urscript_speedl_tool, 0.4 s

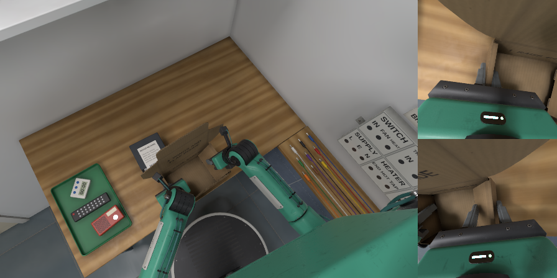R 100 936 275, -36 92 18, 77 18 61, 43. L -75 966 164, -26 89 37, 82 0 58, 9. Camera 1839, 8 93 35, 100 -8 0

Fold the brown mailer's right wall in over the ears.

speedl(in_tool([0.002, 0.033, 0.043, -0.42, 0.28, -0.03]), a=5) # right
rq_move(255) # right
speedl(in_tool([0.000, -0.001, 0.000, 0.00, 0.00, 0.00]), a=5) # left
rq_move(255) # left
